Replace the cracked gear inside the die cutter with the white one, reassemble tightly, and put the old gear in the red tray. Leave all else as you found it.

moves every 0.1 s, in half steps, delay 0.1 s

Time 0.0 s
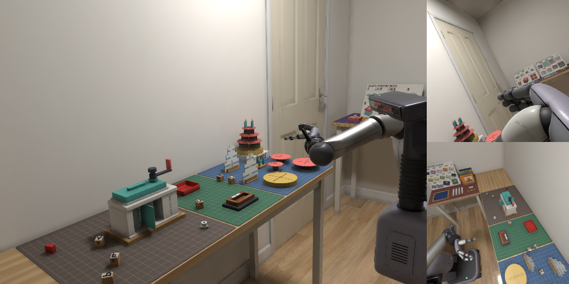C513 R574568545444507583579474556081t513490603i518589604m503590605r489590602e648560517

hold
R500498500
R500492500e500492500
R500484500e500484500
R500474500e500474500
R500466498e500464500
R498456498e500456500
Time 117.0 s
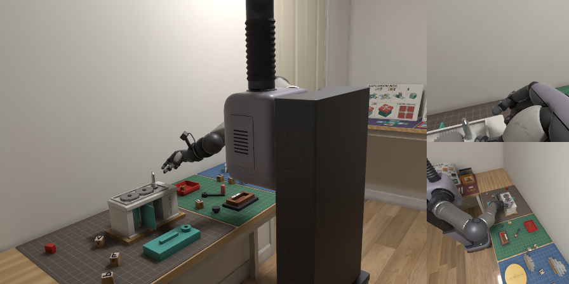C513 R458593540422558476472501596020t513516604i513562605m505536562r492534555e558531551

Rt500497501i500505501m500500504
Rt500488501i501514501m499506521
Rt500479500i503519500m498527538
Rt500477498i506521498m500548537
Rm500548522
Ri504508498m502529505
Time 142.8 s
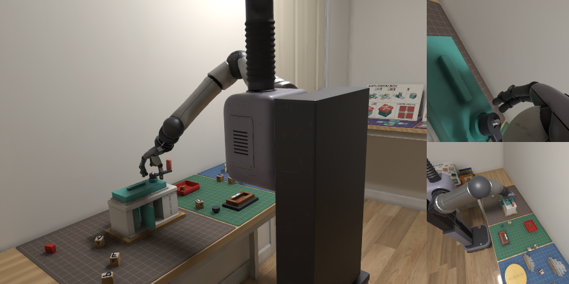C513 R447597536500600507413496549058t512504604i520575605m505575605r492534554e526508536

R509448495r500500501
R534432488500502500500
R565428480500506502500
R598442472498512502500
R618468472498516500500
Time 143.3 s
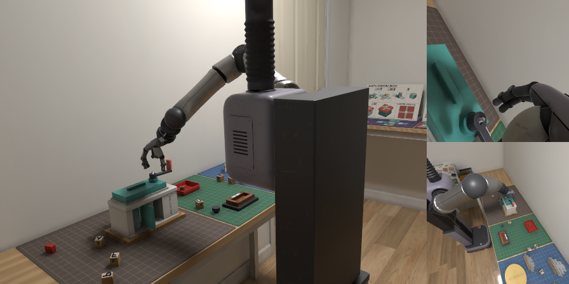C513 R449590536500600507413496550058t512504604i520575605m505575605r492534556e532502536

R624508487496518500500
R618546504496520500500
R606576521496522500500e567554544
R595594532496522500500e557568547
R590602535496524500500
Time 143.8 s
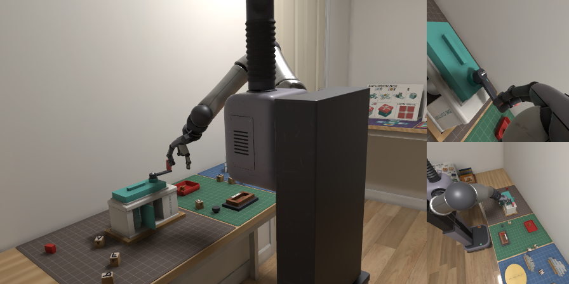C513 R473590534499600505420496560058t512504604i520575605m505575605r492534556e549501540

R588606539494524499500
R588606537494522499500
R584606536496522500500
R577604533498520500500e544584521
R565600528498516500500
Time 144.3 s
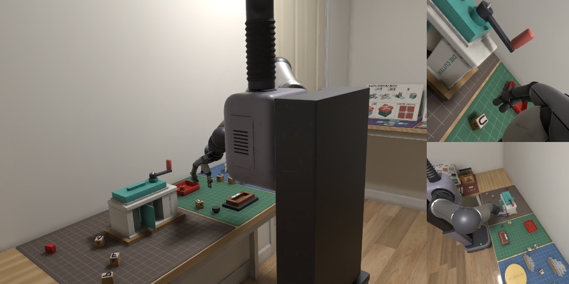C513 R491610542500600502430499572058t512504604i520575605m505575605r492534556e559516547

R544586519498512500500
R527568511
R510542503
hold
hold
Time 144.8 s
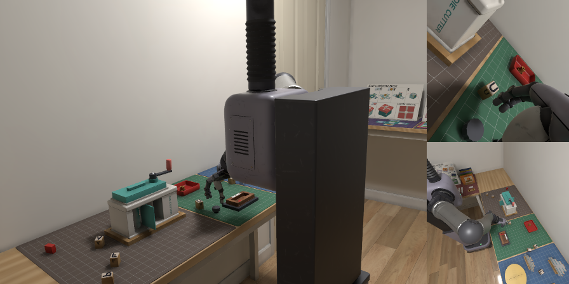C513 R500627546500600500436500577058t512504604i520575605m505575605r492534556e562528550

R500500498
hold
hold
R500510498t500506500i500495500m500495500
R500522498
R500534500i500495500m500495500
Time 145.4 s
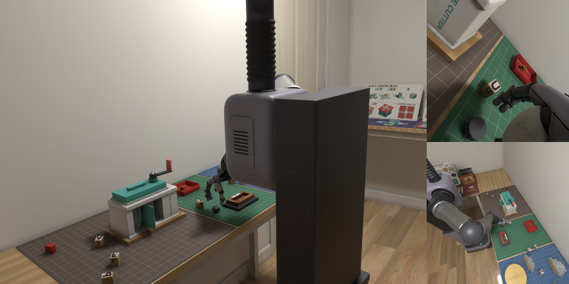C513 R500628546500600500436500577057t512505604i520574605m505574605r492534556e562529550

R500538500t500505500i500495500m500495500
R500532500t500505500i500495500m500495500
R500524498i500495500m500495500
Rt500504500i500495500m500495500
Rt500504500i500495500m500496500
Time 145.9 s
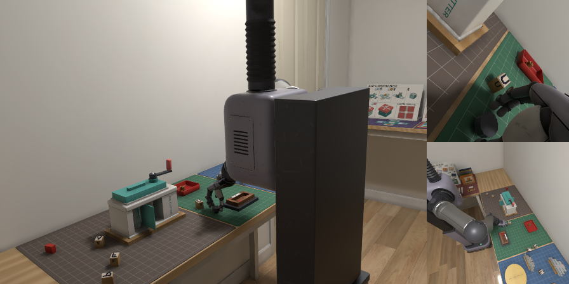C513 R500634546500600500436500577040t512513604i520566605m505566605r492534556e559533551

Rt500504500i500495500m500496500
Rt500504500i500495500m500496500
Rt500504500i500495500m500496500
Rt500504500i500495500m500496500
Rt500504500i500495500m500496500
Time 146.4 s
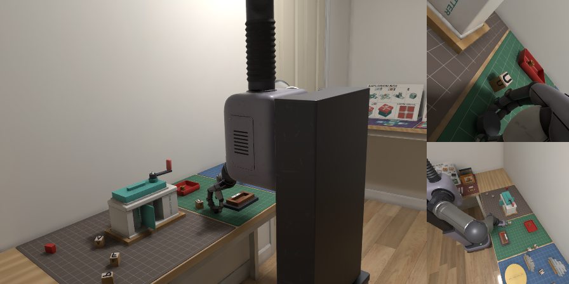C513 R500635546500600500436500577028t512518604i520558605m505560605r492534556e559534551

Rt500499500i500500499m500496500
Ri500501500m500496501
Rt500503499i500498499m501500500
Rt501510498i500494499m500499499r500500499
Rt501514497i499492498m500497498r500500497
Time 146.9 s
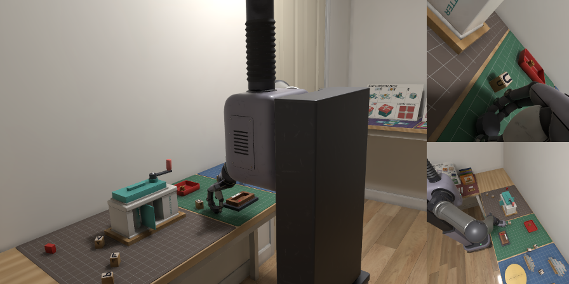C513 R500635546500600500436500577026t512517605i520557605m505556606r492534556e559534551

R498500500t501511498i499494499
Rt501511498i499494499
Rr500500498
Rr500500498
Ri499493498r500500498
hold
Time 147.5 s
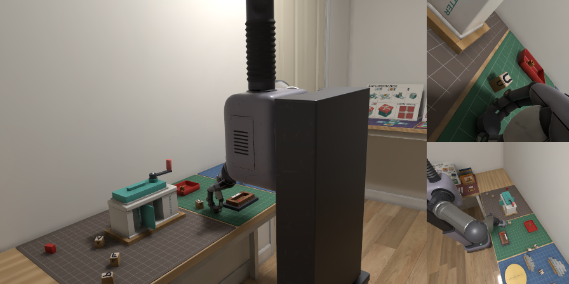C513 R500635546500600500436500577024t512520604i520556606m505556605r492534552e558534551

Rm500495498r500500498
Rt502512497
Rr500500498
Rm500496499r500501498
hold
hold
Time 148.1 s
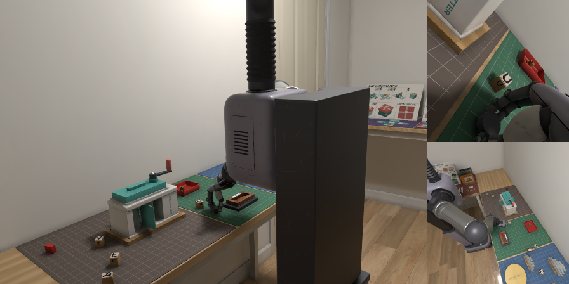C513 R500635546500600500436500577023t512520604i520556605m505556605r492534548e558534551

R498476498t502513497i499492498m500495498r500501499
R496448498
R490412497500498500500r500501499e535442490
R484388496500494500500
R473370493500488500500t502514497
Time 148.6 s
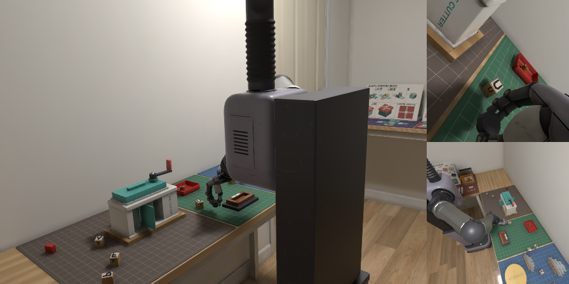C513 R499627546500600500436500577023t512520604i521556605m505556605r492536547e561530550

R461364489500482500500
R453358488500478500500t502515497i498491498m500494498e517396462
R451358488500476500500
R451356488500476500500
R451358490500476500500e502390436
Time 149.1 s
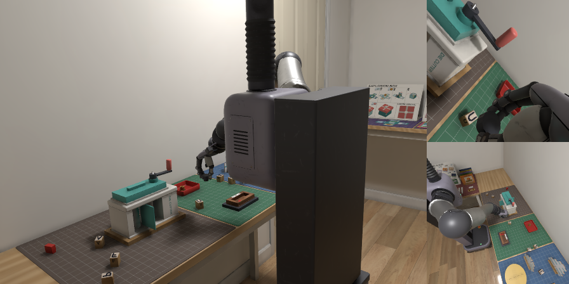C513 R492600545500600500427500568023t513520605i520556606m505556605r492536547e566511544

R445360487500474500500e494394429
R435368486500470500500e484408430
R419400484500464502500e462434449
R406438481500458502500e441464475
R394480479498452502500
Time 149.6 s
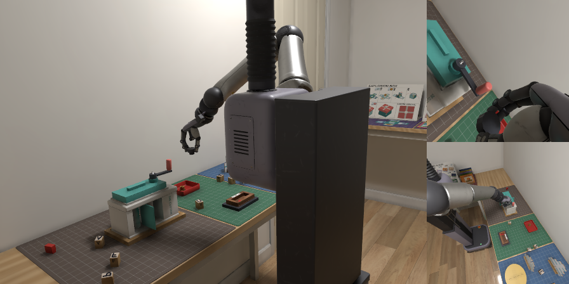C513 R480576543500600500415499552023t513520605i520556606m505556605r492536547e564491532

R390512479498450502500
R388528478500448502500
R390538479500448502500
R394542479500450502500
R403548482500454502500
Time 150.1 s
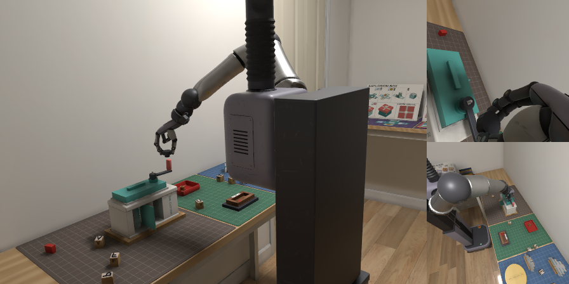C513 R460577539499600500403499524023t513520605i520556606m505556605r492536547e547495535

R429552485500466502500
R455554491500478502500
R481540494
hold
hold
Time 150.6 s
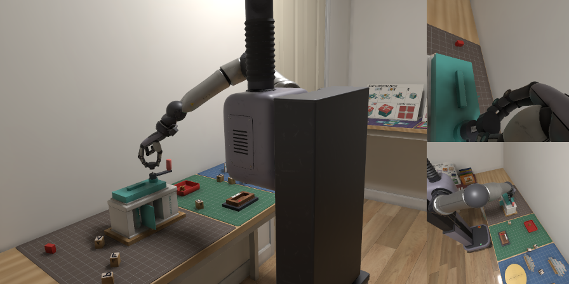C513 R447587537499600499400499502023t513520605i520556606m505556605r492536547e536508541

R500504498
R500502498
hold
hold
R500500498498500500500
R500504498496498500500
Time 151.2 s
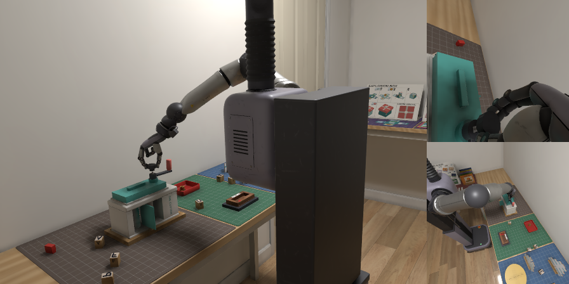C513 R447588537498600499400498501023t513520605i520556606m505556605r492536547e536509541

R500506498
R500508500
R500508498
R500510498
R500510496
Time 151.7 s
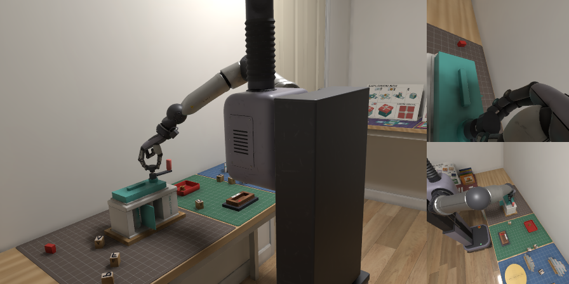C513 R447590537499600497400499501023t513520605i520556606m505556605r492536547e536511542

hold
hold
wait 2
Rm499495498e503510504
Re509522511
hold
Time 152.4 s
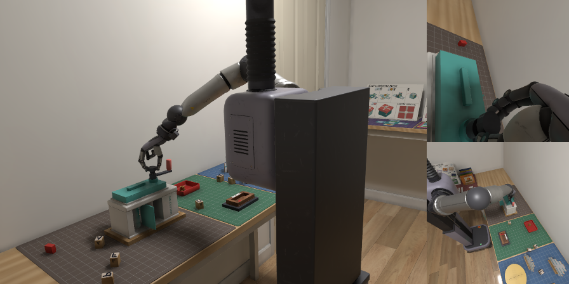C513 R447591537499600497400499501023t513520605i520556606m505555605r492536547e536512543

Re509520511
hold
hold
hold
hold
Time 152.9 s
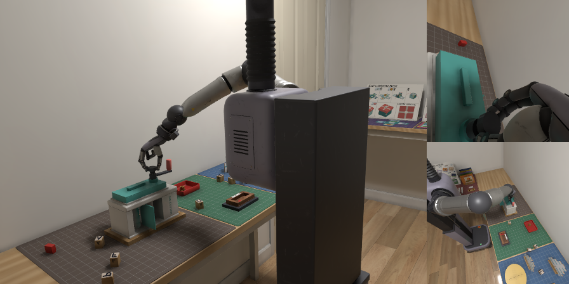C513 R447591537499600497400499501023t512520605i520556606m504555605r492536547e537515544

R498502498502504496500
R498502498505510495500
R500502498505532495500
R500504496504556497500e468450466
R500504498502574498500
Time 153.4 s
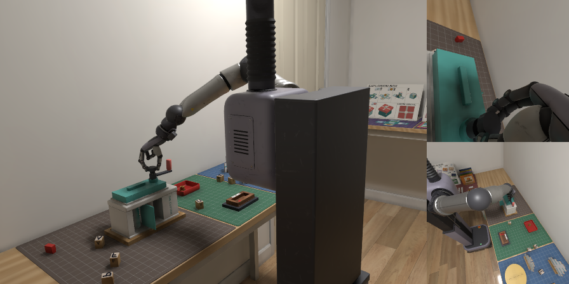C513 R447591537501600499400501509023t512520605i520556606m504555605r492536547e536512543

R500504498502594500500
R502502500502616500500
R500502500502636500500
R500502500502648500500
R502502498502636500500
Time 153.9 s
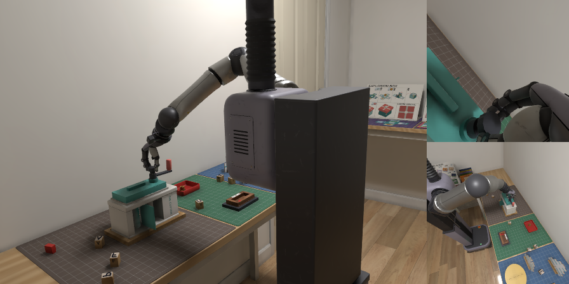C513 R447591537501600499430502571023t512520605i520556606m504556604r492536547e527506536

R502502498502608500500m500496499
R502502498502582500500
R502502498502564500500
R502502498502556500500
R500502498500552500500
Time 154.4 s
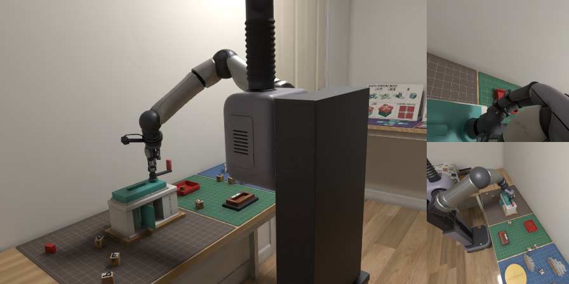C513 R447591537500600499489501599023t512520605i520556606m504556605r492536547e514507528

R500504498500552498500
R500502498500552498500
R500502498500552498500
R500502498500552500500
R502502498500552500500
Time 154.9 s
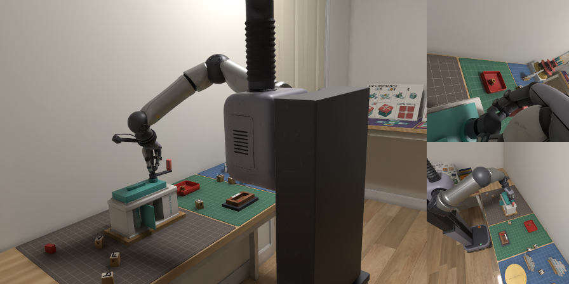C513 R447591537500600499523501597023t511520605i520556606m504556605r492536547e508510524

R502504498500552500500
R500504498500568500500
R500504498500596500500
R500504496500608500500
R500504496500598500500
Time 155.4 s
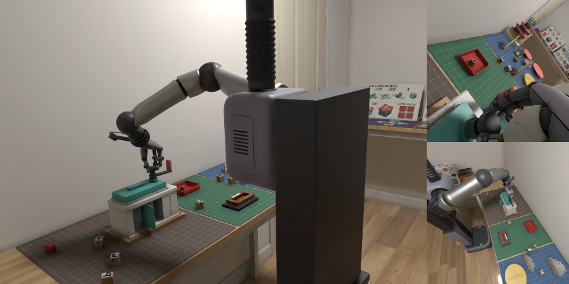C513 R447591536499600500558501581023t511520605i520556606m504556605r492536547e502516521

R500502496500576500500
R500502496500562500500
R500502496500554500500t505515496i499491497
R500504496500552500500
R500504498500544500500
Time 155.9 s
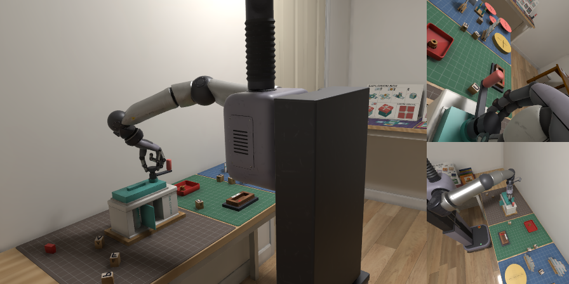C513 R447591536499600500593501536023t512520605i520556605m504556605r492536547e497526518

hold
hold
hold
hold
hold
R500500500
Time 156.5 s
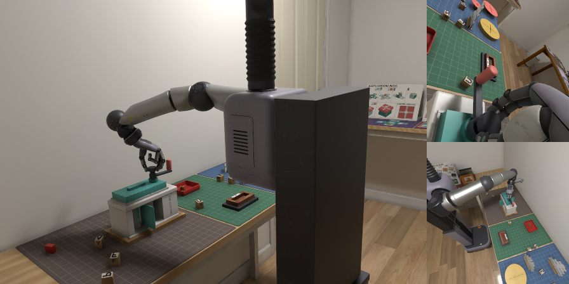C513 R447591536499600500598501521023t513520605i520556605m504556605r492536547e495530516

hold
Rt502514496
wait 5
R500500498500498500500t502510498i499493498m500497499
R500502498500488500500t501503500i500498500m500499500
R500502500500450500500t500499500i500501500m500501500
R500502500500406500500t500498500i500502500m500502500
R500502500500372500500t500497500i500503500m500504500
R502500500500354500500t500496500i500505500m500505500
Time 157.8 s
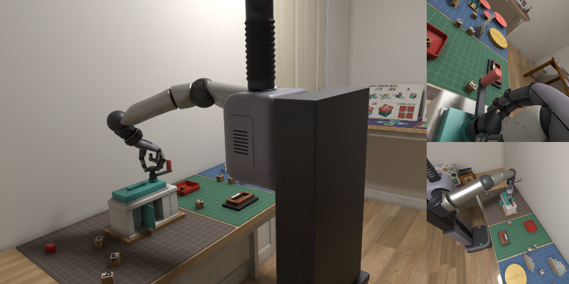C513 R447591536499600500592501540026t513518605i520558605m504557605r492536547e497526518

R502498498500350498500t500496500i500506500m500506500r500499504
R502496498500348498500t500498500m501504500r500498505
R500496496500348498500r500498506
R500498496498348500500r500499505
R501498494498348500500
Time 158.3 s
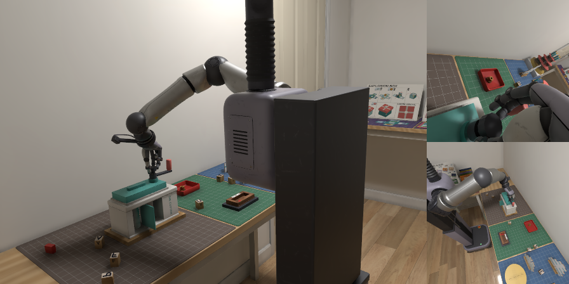C513 R447591537500600500515500599037t512515605i520564605m505564605r492534551e509510525

R501500494498348500500r500500502
R501498494500348500500
R501498494500352500500r500500501
R500500496500368502500e563500532
R500498498500390502500
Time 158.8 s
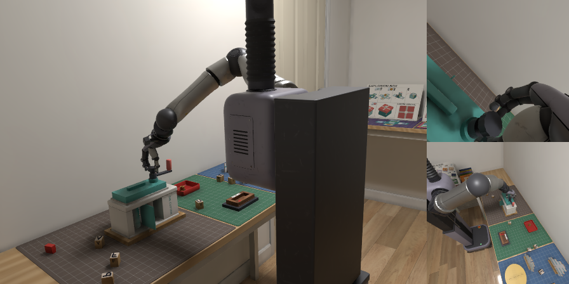C513 R447591536502600499423502564037t512515605i520564605m505564605r492534555e527506536

R498498500500406502500
R496496500500424504500e536544537
R496496502500450504500
hold
hold
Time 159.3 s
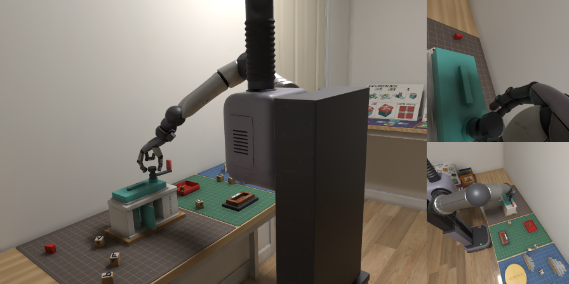C513 R447591536501600499400501506037t512515605i520564605m505564605r492534555e534510542

R500498498502496500500
hold
hold
hold
R500498496500504500500t500505500i500495500m500496500
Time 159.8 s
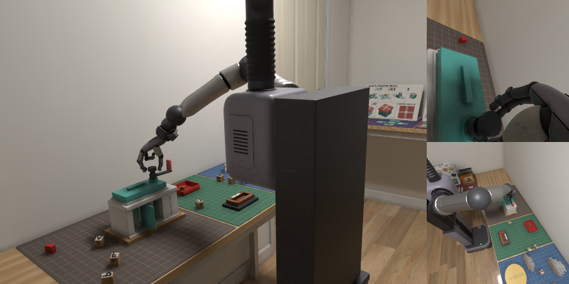C513 R447591537500600500400500501037t512515605i520564605m505564605r492534555e535512543

R501498494500506500500
R499498494500508500500t500505500i500495500m500496500
R498498496500508500500t500505500i500494500m500496500
R498498496500510500500i500495500m500496500
R500498498500514500500t500499500i500494500m500496501
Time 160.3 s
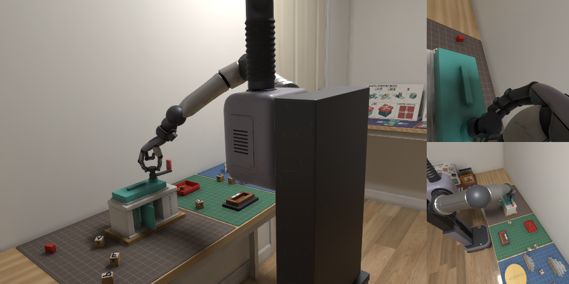C513 R447591536500600500400500506026t512519605i520558606m505558605r492534555e535510542

R500500498500532498500t501502499i499498499m500501500e484474480
R500500498500552498500t501508498i499496499m500498499r500500499e477472475
R502500498502570500500t502514497i499495498m500496498r500500497
R500498498502588500500t502516496i499492498m500493497
R500498500502612502500
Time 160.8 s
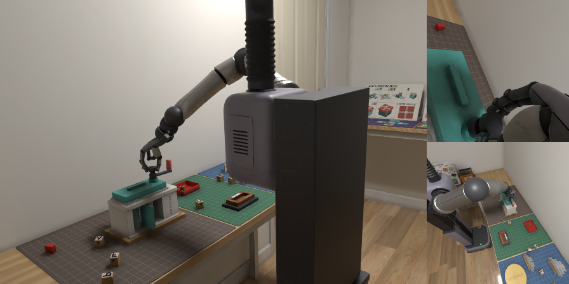C513 R447591536501600500406501533024t512521604i521557605m505558605r492534554e531506538

R500498500502630502500r500500498e432496460
R500496500502644502500t502513497r500500498
R502496500502648502500i498492498m499494498r500500498
R502498498502650500500r500500498
R502498498502650500500
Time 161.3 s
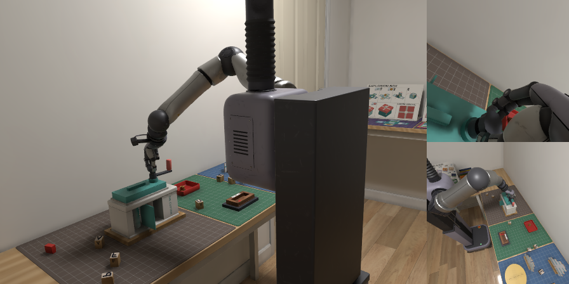C513 R447591536500600499467501594023t512521604i521556605m505557605r492534551e519505530

R502498496502650498500t502515496r500500498
R504498497500650500500
R504498497500650500500
R504498497500648500500r500501499
R503498494500648498500
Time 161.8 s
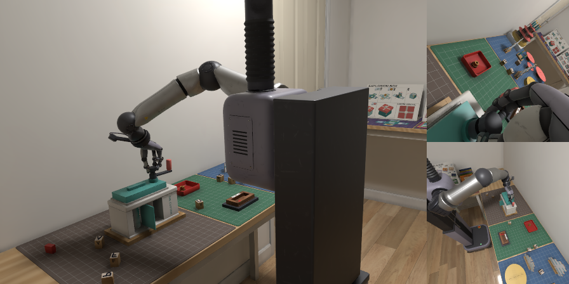C513 R447591536499600499563501578023t512521604i520556605m505557605r492534548e503515521

R503498494500628498500
R503498494500586498500
Rr500501499
hold
hold
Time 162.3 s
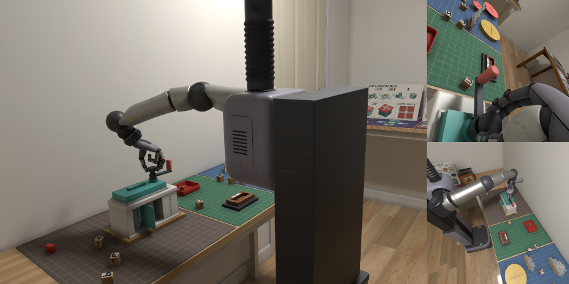C513 R447591536500600500598500522023t513521604i520556605m505557605r492535547e495530516

hold
Rt500515496
R502498496500500500500
hold
hold
hold
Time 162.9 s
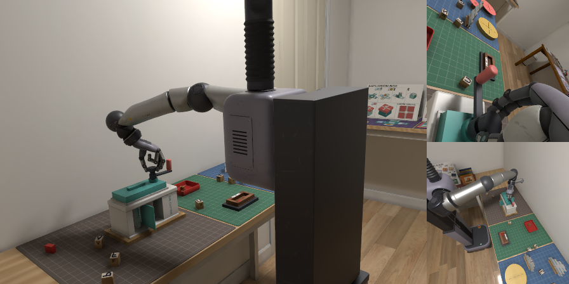C513 R447591536500600500598500519023t513521604i520556605m505557605r492536547e495530515

R502498496500494500500t500510498i499495499m500497499
R502498496500484500500t500502500i500499500m500499500
R502496496500446502500t500499500i500501500m500501500
R502498498500404502500t500498500i500502500m500503500
R502498498500368502500t499497500i500503500m500504500
R502498500500352500500t499495500i500506500m500506500r500500501
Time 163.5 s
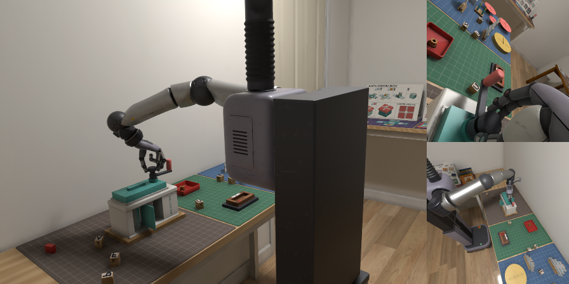C513 R447591536500600500588500547028t514518605i521558606m505558605r492536547e497526517

R500496498500348500500r500499504
R500496498500348500500t499498500
R500496496500348500500i499501500r500499505
R500498496500348500500r500499505
R500498496500348500500
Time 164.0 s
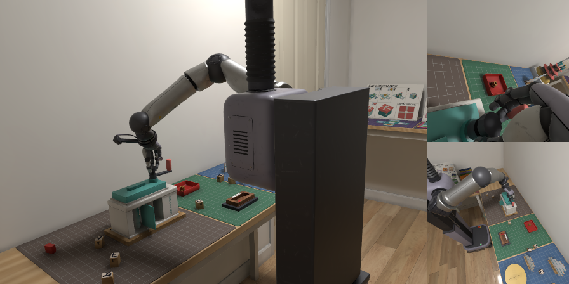C513 R447591537500600500515500599037t513514605i520564606m505564605r492535551e509510524

R500498496500348500500
R501498494500348500500r500500501
R501500494500352500500
R500498496500370500500e561500531
R500498498500390502500
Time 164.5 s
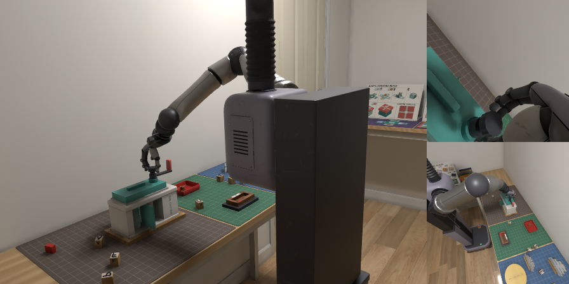C513 R447591536501600500417501556037t512515605i520564606m505564605r492534555e526505535

R498496500500408502500
R496496500500424504500
R496498502502448502500
hold
hold
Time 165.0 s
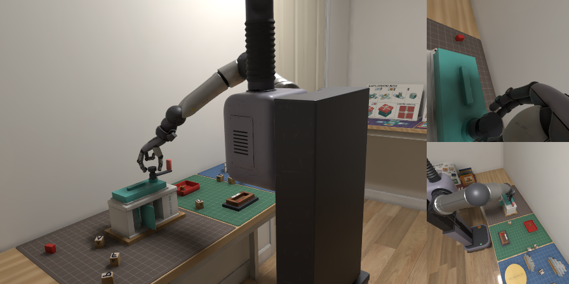C513 R447591536501600500400501505037t512515605i520564606m505564605r492534555e534509541

R500498498500496500500
hold
R500498498
hold
R498498498500502500500t500506500i500494500m500496501
